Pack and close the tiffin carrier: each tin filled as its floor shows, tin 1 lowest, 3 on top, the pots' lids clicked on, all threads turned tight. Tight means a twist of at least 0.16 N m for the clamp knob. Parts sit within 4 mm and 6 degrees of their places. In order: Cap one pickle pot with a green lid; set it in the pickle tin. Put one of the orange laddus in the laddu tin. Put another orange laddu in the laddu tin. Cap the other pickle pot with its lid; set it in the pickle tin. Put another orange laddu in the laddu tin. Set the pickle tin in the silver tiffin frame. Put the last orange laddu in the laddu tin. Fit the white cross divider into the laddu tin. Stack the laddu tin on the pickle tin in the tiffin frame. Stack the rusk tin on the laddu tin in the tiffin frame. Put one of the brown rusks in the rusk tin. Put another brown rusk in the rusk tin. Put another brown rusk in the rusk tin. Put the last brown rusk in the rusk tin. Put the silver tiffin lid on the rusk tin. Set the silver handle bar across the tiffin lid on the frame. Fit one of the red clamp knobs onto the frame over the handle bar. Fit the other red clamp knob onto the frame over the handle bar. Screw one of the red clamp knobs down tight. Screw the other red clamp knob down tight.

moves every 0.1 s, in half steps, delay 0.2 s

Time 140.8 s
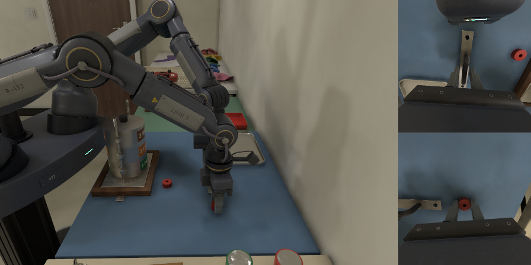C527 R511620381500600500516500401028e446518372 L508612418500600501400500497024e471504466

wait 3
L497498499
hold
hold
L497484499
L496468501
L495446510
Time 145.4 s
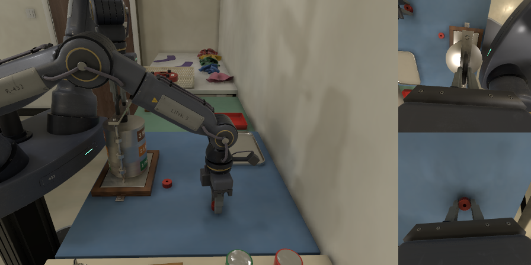C527 R511620381500600500516500401028e446519372 L442559421500600500400500497011e412466485

hold
hold
hold
L498500501500500500511
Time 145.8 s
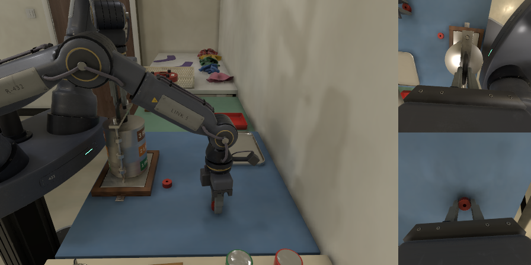C527 R511620381500600500516500401028e446519372 L442560421500600500400500497011e413466484

hold
hold
L497498499
hold
hold
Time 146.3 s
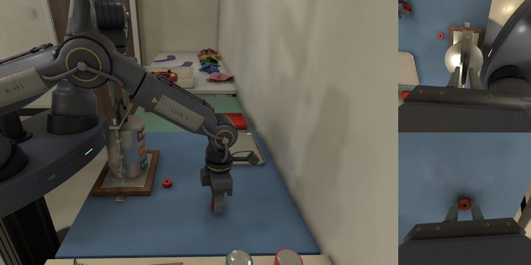C527 R511620381500600500516500401028e446519372 L442560421500600500400500497022e413466485

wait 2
R499488498 L497486499500500500518
R497478499 L497472499
R495466497500494500500 L499458503
R491460497500488500500 L504452511
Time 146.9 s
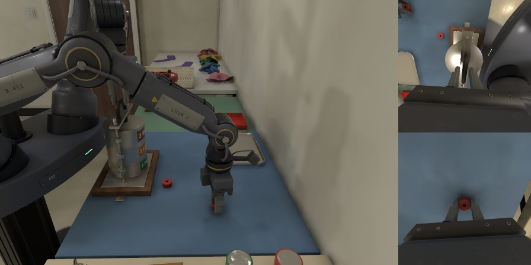C527 R511618381500600500516500401028e445517372 L442558421500600500400500497022e411466485

R484458495500476500500 L513460527500498500500
R476462491500462500500 L524478541
R468468485500448500500 L534502540502498499500
R463474483500440500500 L542518526502496499500
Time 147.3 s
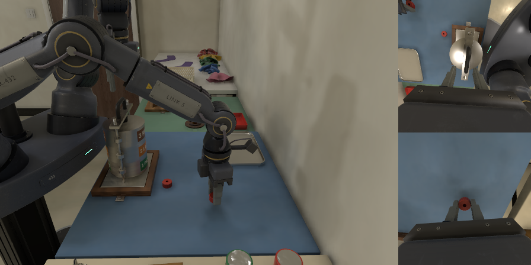C527 R508610380500600500533500406028e442509370 L445550426500600500400500496040e401465486

R458478480500434500500e477456474 L555532501500496500500
R456478481500428500500 L567546478500496500500e613518497
R456480481500428500500 L576560463500496500500e643534494
R454480481500428500500 L586570453499494498500
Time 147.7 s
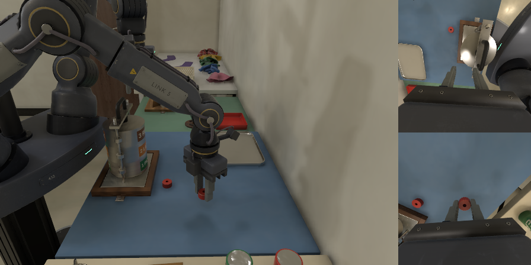C527 R499604376500600500578500437028e437500364 L459558427499600500400499493040e415467485

R454480481500428500500 L578582450499494498500
R453480479498426501500 L563594448499494498500
R456480481500428500500 L541606451499494498500
R457480482501432502500 L521612453501494497500
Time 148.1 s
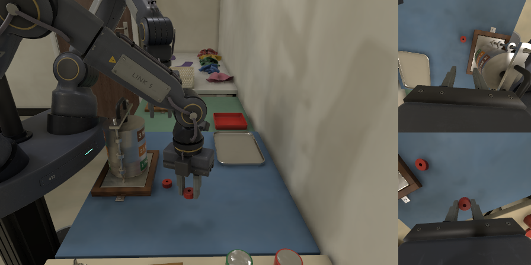C527 R491601372501600500598499480028e432492355 L474574418499600500401499489040e444478480

R459482484500434500500 L503612457
R463484484500442500500 L490598463499496498500
R469486487500452500500 L484582471e545544456
R475488489500462500500 L487562479499496498500e533538466
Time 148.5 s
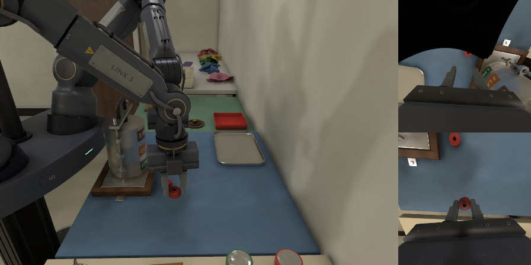C527 R482597369501600500596499527028e426488347 L476598409499600501401499486040e460489467

R481492493500472500500 L491542486e522526476
R488494495500482500500 L495526491e513514483
R493498498498490501500
hold
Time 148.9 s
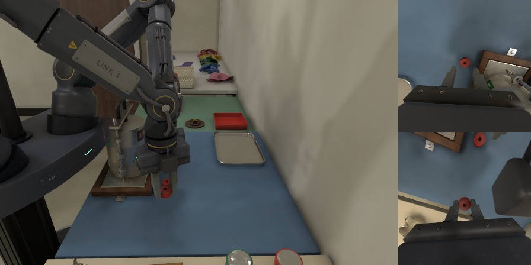C527 R478596367500600500587500549028e423486343 L475608406500600501401500484040e465495462

R498498501500500500500
hold
L498500501
hold
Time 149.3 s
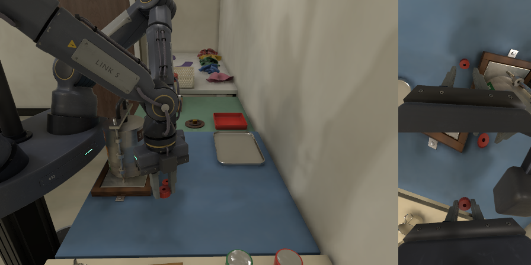C527 R478596367500600500587500549028e423486343 L475608406500600500401500484040e466495461

hold
hold
L499500503
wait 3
L499506498
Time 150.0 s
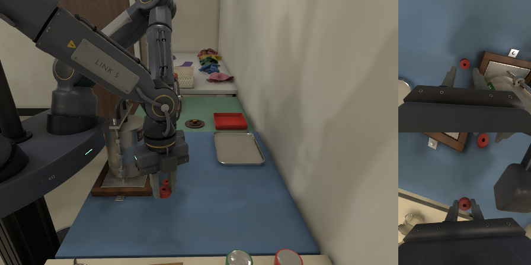C527 R478596367500600500587500549028e423486343 L475609406500600501401500484040e466495461

L499516496
L499530496498500501500
L499538498
L498536501
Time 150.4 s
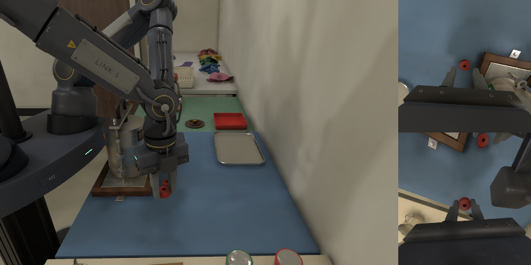C527 R478596367500600500587500549028e423486343 L475612405500600500401500484040e467498460

L497528499
L497518499
L498512501
hold
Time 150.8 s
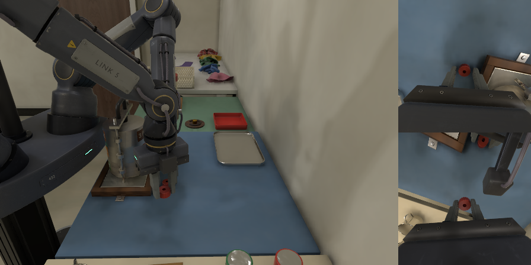C527 R478596367500600500587500549028e423486343 L475619405500600500401500484040e470501457

hold
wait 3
L499498498
hold
hold
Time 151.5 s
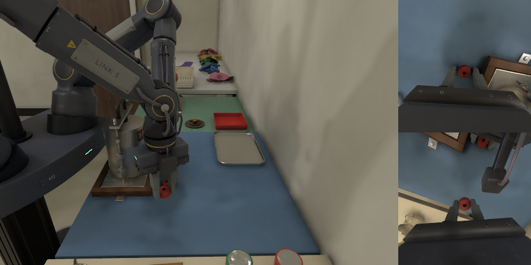C527 R478596367500600500587500549028e423486343 L475619405500600500401500484040e470502457

L498498501
hold
L498498501500500500460
hold
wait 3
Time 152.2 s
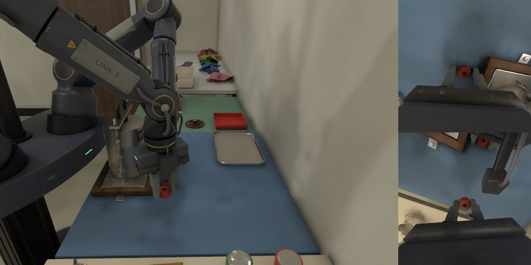C527 R478596367500600500587500549028e423486343 L475619405500600500401500484035e470502457

hold
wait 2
R492492501500494500500 L498486501
R485484500500486500500 L498472501
R477472501500476500500 L497448505500492500500
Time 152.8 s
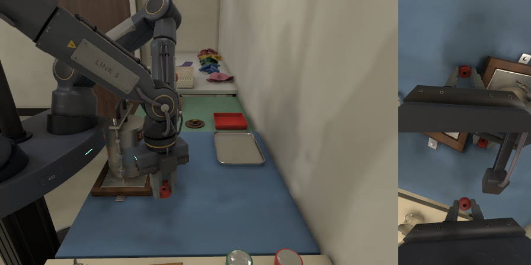C527 R478596367500600500587500549028e423485343 L475619405500600500401499484029e470501457

R467462502500464500500 L498430513500480500500
R456446501500452500500 L499416530500456500500
R446436503500440500500 L498408545500432500500
R437432508500430500500 L499398557500414500500
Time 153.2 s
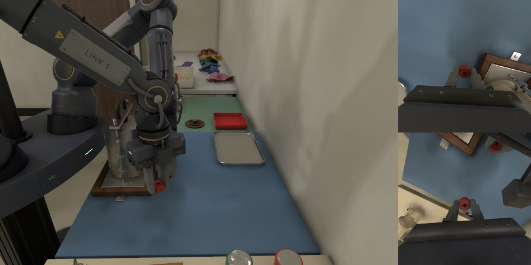C527 R473589367500600500574500567028e416480339 L475607407500600499404500474029e462491464

R432434516500426500500 L497394564500404500500e412432560
R427440528500422500500 L490398568500400500500
R426450543501418502500 L477414571501402502500
R428458557499418503500 L456434577501402502500
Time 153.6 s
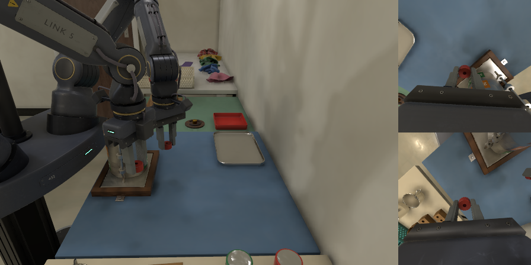C527 R460575369501600500532500595028e401473335 L474586419501600499439500421029e443476476

R437464566500420500500 L439448578500402500500
R450462573500422500500 L423448567500400500500
R463462573500428500500 L415442550501404502500
R477464566500440500500e508498518 L423442529501418502500
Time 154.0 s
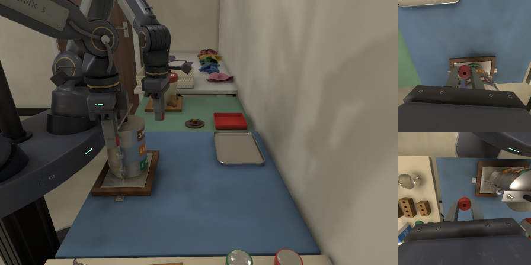C527 R446566382501600500472500596028e395470335 L464572435501600499508499400029e417467484

R485466557501448502500 L433446515501428502500
R490470547501458502500 L446456509501442502500
R493476536500468500500 L458464505500456500500
R495484525502478499500e515506500 L470476504500472500500
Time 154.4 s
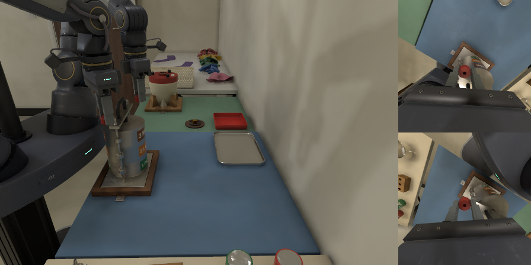C527 R441559395500600500434500575028e397470338 L449560441501600499562499422029e394466488

R497490516502486499500e517510493 L480484502500482500500
Re512508492 L492492501
R499498503
hold
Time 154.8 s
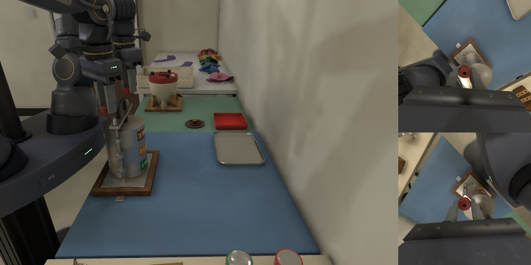C527 R440556400500600501424500565028e400472338 L443556442501600499576499435029e388467489

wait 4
R498500501
hold
hold
R497500499
hold
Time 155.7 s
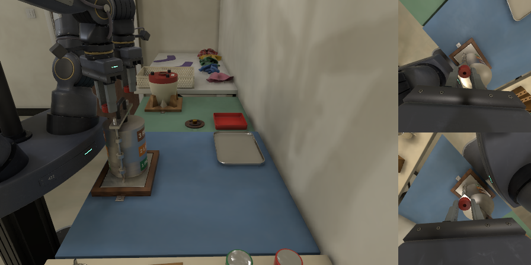C527 R441556400500600501424500565028e400472338 L443556442501600499576499435029e388467489

R500502500 L495500497
R502506506 L492504494
R505512509 L491512490
R508520512 L490520489501500502500
R507526510497500499500 L491524490
R504526505 L494526494
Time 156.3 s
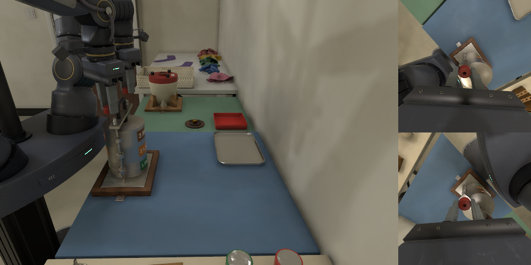C527 R442558401500600501424500565028e404473339 L442558441501600500576499435029e390466489

R499522503500498500500 L497522499
R497518499 L498518501
R497516499 L497516499
R497510499 L497508499
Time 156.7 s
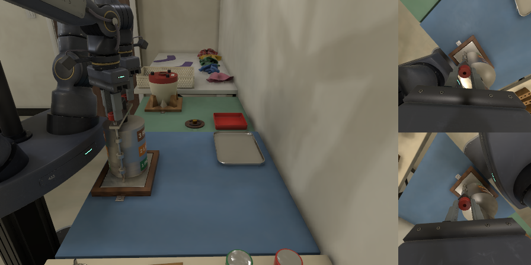C527 R443564403500600500423500564028e407474340 L442563440500600500576500435029e394466488

L498504501
hold
hold
R498502501500530500500 L497500499502528499500
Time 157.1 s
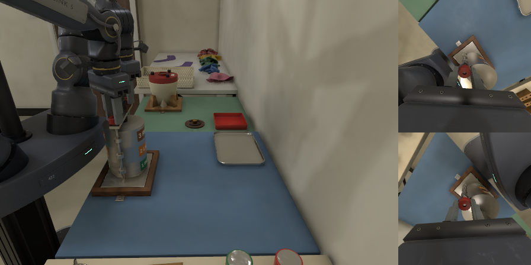C527 R443565403500600500423500564028e407474340 L442565440500600500576500435029e395466488

R498504501500560500500 L497500499502558499500
R498504501499588498500 L499500498500588500500
R497504499499606498500 L497500499501606502500
R497504499502614499500 L497500499500612500500
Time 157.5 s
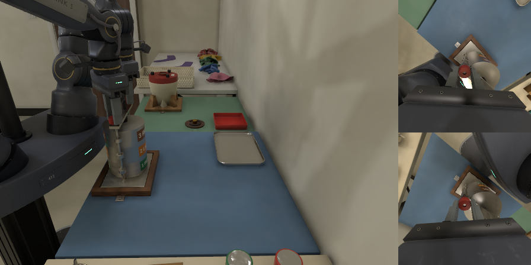C527 R443565403500600500445500583028e405473343 L442565440500600500555500417029e395466488

R497504499500618500500 L497500499501616502500
R497504499500614500500 L497500499503614501500
R497504499499614498500 L497500499500614500500
R497504499499618498500 L497500499500618500500
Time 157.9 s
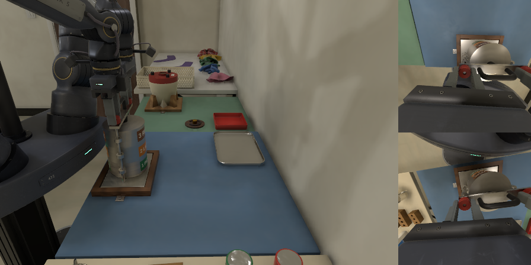C527 R443565402500600500523500597028e401470347 L442565439500600500477500403029e396466489

R496504499500616500500 L497500499502614499500
R496504499500618500500 L497500499502616499500
R496504499500616500500 L497500499503616501500
R496504499500616500500e480490530 L498500501502616499500
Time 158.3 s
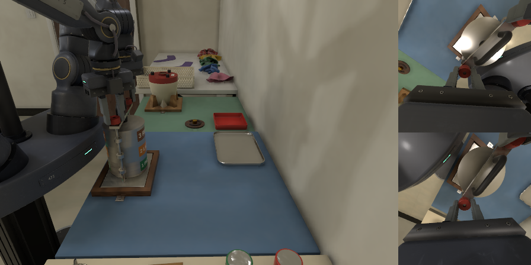C527 R443565402500600500593500537028e398467352 L441565439500600500407500463029e397466489

R496504499500616500500 L498500501500614500500
R496504499500616500500 L498500501500614500500
R496504501500616500500 L498500501500614500500
R496504501500614500500 L498500501501612502500
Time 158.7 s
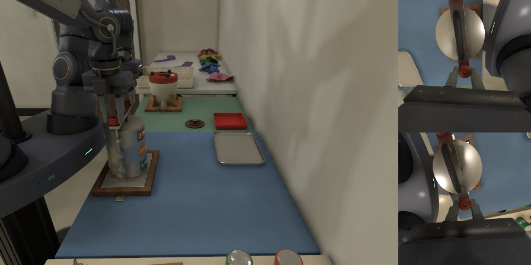C527 R443565402500600500593500464028e394465357 L441565439500600501407500537029e397467490

R496504501499612498500 L498500501503610501500
R496504501499594498500 L498500501500592500500
R496504501500568500500 L498500501500568500500
R496504501500538500500 L498500501502538499500
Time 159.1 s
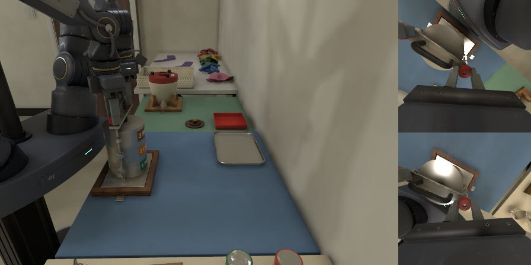C527 R442565402500600500538500408028e391464362 L441565439501600501462499592029e397467490

hold
hold
R498498501
hold
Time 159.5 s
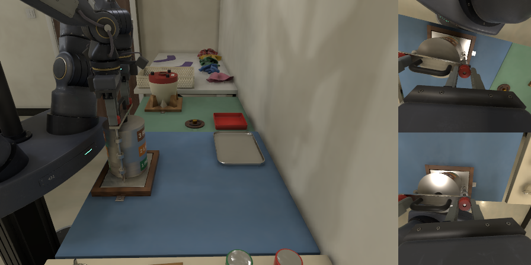C527 R442565402500600500516500401028e390464363 L441565439501600501485499599029e397467491

hold
hold
R498502501500500500510 L500500500501500502510
R496504501499502498506 L500500500501500502506
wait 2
R498502501500500500500
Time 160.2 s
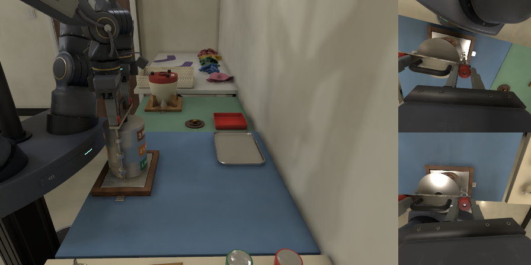C527 R442566402500600500515500401034e390464363 L441565439500600501484499599035e397467490

R497500499500496500500 L497500499500494500500
R497498499500472500500 L497500499500472500500
R497498499500442500500 L497500499500444500500
R499498498500414500500 L497498499500414500500
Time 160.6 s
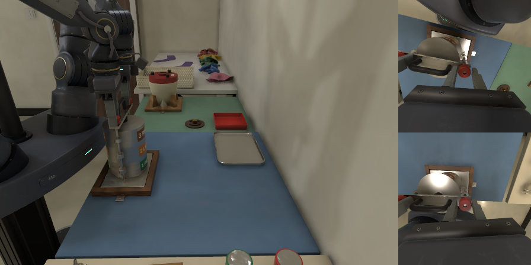C527 R442566403500600500523500403034e390464363 L441565440500600501476499597035e397467490

R499500498500396500500 L500498500500396500500
R497500499500388500500 L500500500500388500500
R497500499500384500500 L499500498502384499500
R497500499500386500500 L497500499502386499500
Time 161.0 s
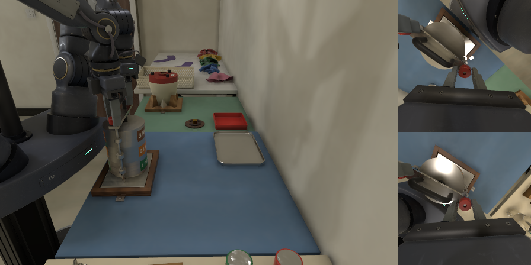C527 R442566403500600500575500434034e393465358 L441565440499600500425499566035e397467490

R499500498500386500500 L498498501501386497500
R500498500500386500500 L498498501499384498500
R498498501500386500500 L498500501500386500500
R498500501499386498500 L498500501500386500500
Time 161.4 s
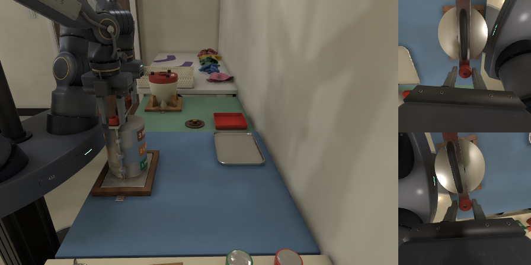C527 R442566402500600500599500512034e397467352 L442565439500600501401500487035e397466489

R497500499499388498500 L497498499500386500500
R497498499500386500500e513510483 L497498499500384500500
R498498501498384501500 L497500499502384499500
R498500501498384501500 L498500501502384499500
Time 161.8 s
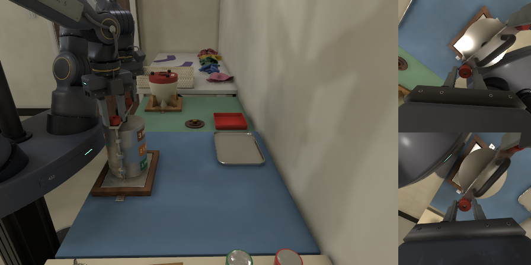C527 R442566402501600500557500582034e401469348 L442565439500600500443500418035e396466489

R498500501500384500500 L498498501500384500500
R497498499500384500500 L498498501499384498500
R497500499500390500500 L497500499501390497500
R498500501500408500500 L497500499500408500500
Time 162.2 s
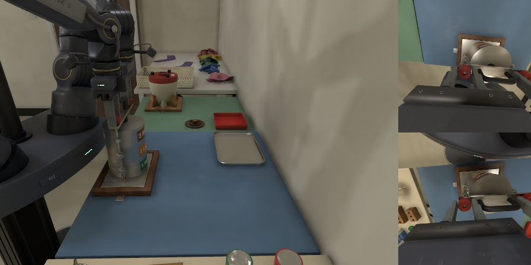C527 R442566403500600500476500597034e405472343 L442565440499600500524501403035e396466488

R498500501500434500500 L497498499500432500500
R498498501500464500500 L498498501500462500500
R497498499500488500500
hold
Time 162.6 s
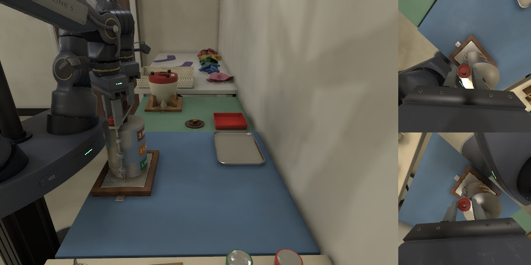C527 R442566403500600500425500566034e408475340 L442565440499600501576501435035e396466488

hold
R498500501500500500487 L497500499500500500486
hold
hold
R497498499
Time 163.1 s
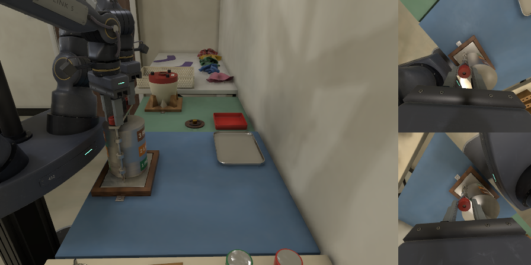C527 R442566403500600500424500565034e408475340 L442565439499600501577501436034e396466488

hold
L497498499499500498492
R496498499500500500491
hold
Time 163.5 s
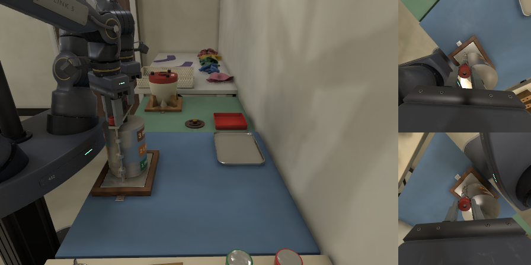C527 R443566402500600500424500565029e408475340 L442565440499600501577501436028e396466488

hold
R496496501500528500500 L497496499499528498500
R496494501502560499500 L497496499499560498500
R498494501502588499500 L497496499499590498500
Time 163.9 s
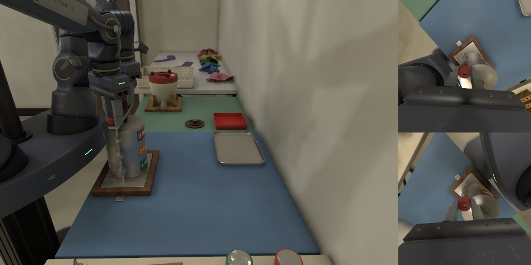C527 R442566402500600500425500566029e408475341 L441565440499600501575501434028e396466488

R498496501502604499500 L497496499497604499500
R498496501502616499500 L499496498497614499500
R498494501502618499500 L497496499500616500500
R498494501502616499500 L497496499500618500500
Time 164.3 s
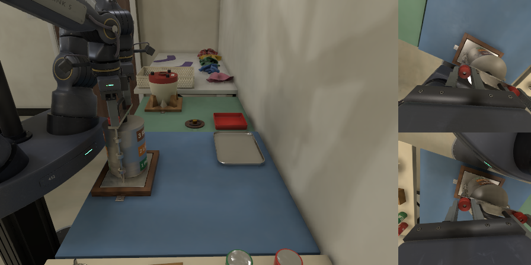C527 R442566402500600500482500598029e404471345 L441565440500600500518500402028e396466489

R500494500502614499500 L497496499498616501500
R498494501500614500500 L497496499500614500500
R498496501500616500500 L497496499500614500500
R498496501502616499500e477486526 L497496499500618500500
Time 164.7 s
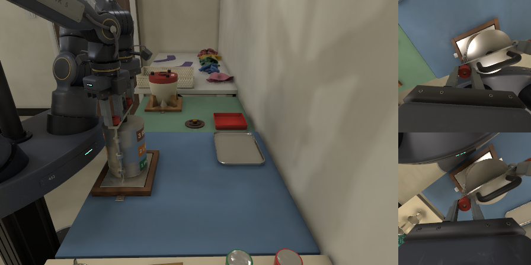C527 R442566402500600500570500572029e400469349 L441565439500600500431501428028e396467489

R498496501502614499500 L497496499500614500500
R498496501500614500500 L498496501500614500500
R498496501500614500500 L497496499500614500500
R498496501500616500500 L497496499500616500500
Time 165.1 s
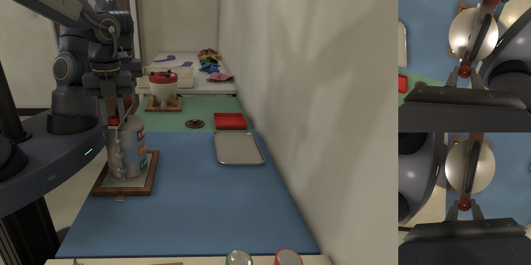C527 R442566403500600500600500495029e396466355 L441565440500600500400500505028e397467490

R498496501500616500500 L497496499500616500500
R498496501500616500500 L497496499500616500500
R498496501500608500500 L497496499502610499500
R498496501500590500500 L497496499502592499500
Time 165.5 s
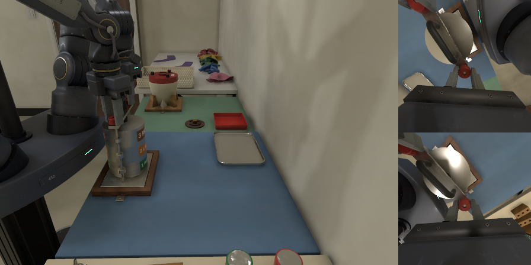C527 R442566403500600500569500428029e393465360 L441565440500600500430500572028e397467491

R498496501499568498500 L497496499500568500500
R498496501499536498500 L497496499500536500500
hold
hold
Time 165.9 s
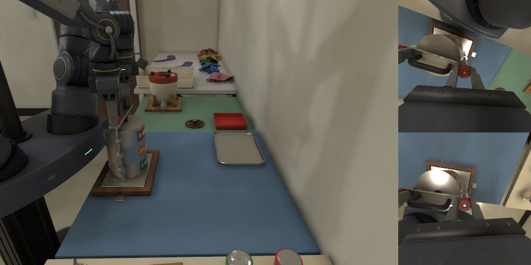C527 R442566403500600500517500401029e391464363 L441565440500600500482500598028e397467491

R497494499500498500510 L499494496502500499510
R497492499500498500506 L499494496502500499506
R497492499
hold
